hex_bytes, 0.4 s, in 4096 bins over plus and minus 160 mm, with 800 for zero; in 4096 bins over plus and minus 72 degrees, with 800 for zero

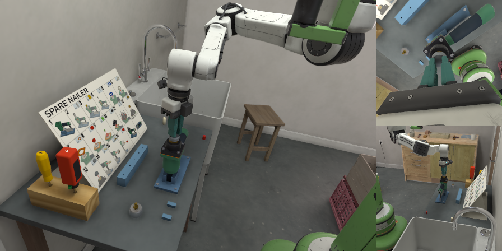R 5 428 655, 0 100 0, 64 0 77, 14. Base. Camera 657, 6 52 85, 99 -11 0

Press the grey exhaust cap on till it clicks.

803800888800800800D99800800800
